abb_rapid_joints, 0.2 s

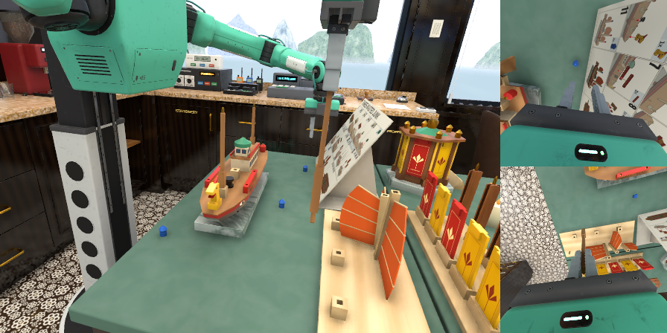R joints 104 53 -97 100 99 -93 -133, 593 -299 1168, 1 0 -100, 0 100 0, 7. L joints 72 49 -86 100 -103 83 -37, 582 263 948, 0 1 -100, 100 3 0, 33. Torso joints 732. Base. Camera 586 -742 1200, -22 91 -36, 97 25 4
T_ROB_R: MoveAbsJ [104.5,52.6,-96.7,100.0,99.0,-92.9,-132.6], vmax, fine, tool0;
T_ROB_R: g_MoveTo 7.1;
T_ROB_L: MoveAbsJ [72.4,48.8,-86.1,100.1,-103.3,83.0,-36.7], vmax, fine, tool0;
T_ROB_L: g_MoveTo 32.6;
Set_torso [732.3];
Set_base [0.0,0.0,0.0];

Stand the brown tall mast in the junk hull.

T_ROB_R: MoveAbsJ [106.1,51.4,-95.1,107.5,101.7,-93.9,-124.3], vmax, fine, tool0;
T_ROB_R: g_MoveTo 0.1;
